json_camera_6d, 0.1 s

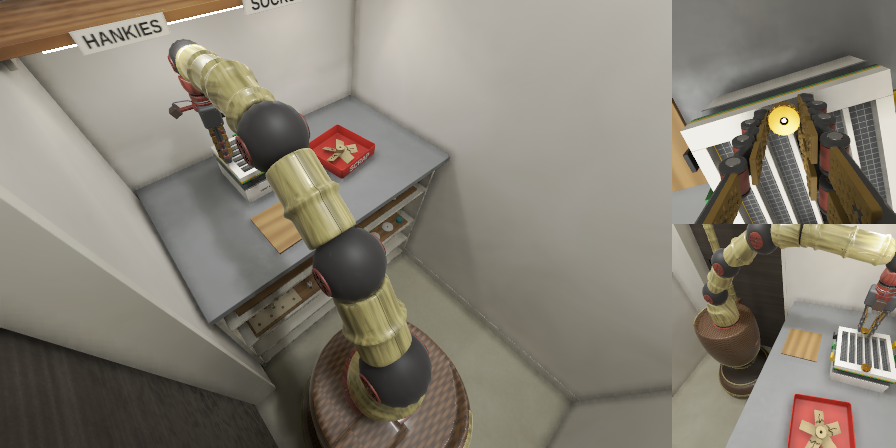R -347 -221 872, -1 59 81, -44 -73 53, 25. Base. Camera 1512, 0 -60 -80
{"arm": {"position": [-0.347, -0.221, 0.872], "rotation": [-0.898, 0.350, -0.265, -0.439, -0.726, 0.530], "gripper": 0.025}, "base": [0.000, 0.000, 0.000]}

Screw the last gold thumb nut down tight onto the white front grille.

{"arm": {"position": [-0.347, -0.220, 0.871], "rotation": [-0.998, -0.062, 0.032, 0.069, -0.805, 0.590], "gripper": 0.016}, "base": [0.000, 0.000, 0.000]}
